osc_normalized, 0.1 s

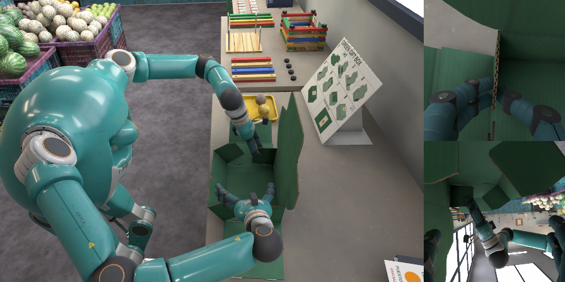R 529 -122 143, -21 92 -32, -98 -21 2, 126, tips 0 -75 146, 12 74 147, -12 74 147. L 566 129 62, 40 1 -92, 5 -100 1, 0, tips 0 7 145, 12 -7 146, -12 -8 146. Base. Camera 535 -711 790, -12 77 -63, 99 12 -4

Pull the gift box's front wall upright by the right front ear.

[-0.001, -0.006, -0.032, 0.052, 0.067, -0.078, -1.00, 0.000, 0.000, 0.000, 0.000, 0.000, 0.000, 0.000, 0.000, 0.000, 0.000, 0.000, 0.000, 0.000, 0.000, 0.000, 0.99, 0.000, 0.000, 0.000, 0.000, 0.000, 0.000, 0.000, 0.000, 0.000, 0.000, 0.000, 0.000]
